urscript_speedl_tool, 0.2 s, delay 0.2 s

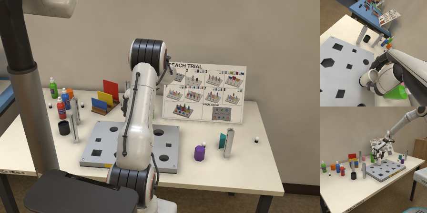R -98 863 1197, 0 100 0, -91 0 42, 43, tips 21 33 177, 34 96 178, 8 97 177, -14 60 79, -31 60 72. Base. Camera 1736, 1 56 83, 100 -2 0

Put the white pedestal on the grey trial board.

speedl(in_tool([0.000, -0.002, 0.024, 0.00, 0.00, 0.00]), a=5)
rq_move(202)
set_thumb([0.000, 0.000, 0.000])
set_index([0.000, 0.000, 0.000])
set_middle([0.000, 0.000, 0.000])
set_ring([0.000, 0.000, 0.000])
set_little([0.000, 0.000, 0.000])
set_base([0.000, 0.000, 0.00])
